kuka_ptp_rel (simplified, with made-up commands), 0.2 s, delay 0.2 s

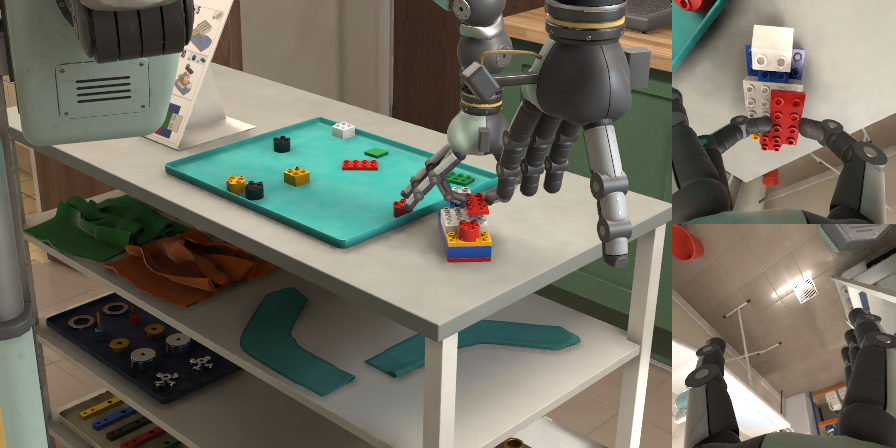R joints 3 131 -12 106 -70 37 17, 383 -551 345, 0 0 -100, 0 100 0, 126, tips 0 -75 145, 23 74 147, 0 74 147, -23 74 147. L joints 97 12 -124 75 -61 15 -40, 592 96 66, -2 0 -100, 96 -27 -2, 25, tips 0 24 129, 23 -100 132, 0 -19 131, -23 -100 131. Torso joints 813. Base. Camera -42 -1297 702, 26 88 -40, 96 -29 -1

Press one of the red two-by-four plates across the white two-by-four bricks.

R: PTP_REL {A1 0.06, A2 0.01, A3 0.00, A4 0.06, A5 -0.01, A6 -0.01, A7 0.03}
L: PTP_REL {A1 -0.61, A2 -0.03, A3 -0.20, A4 -0.33, A5 0.41, A6 -0.34, A7 -0.15}
L: GRIP(22.5)
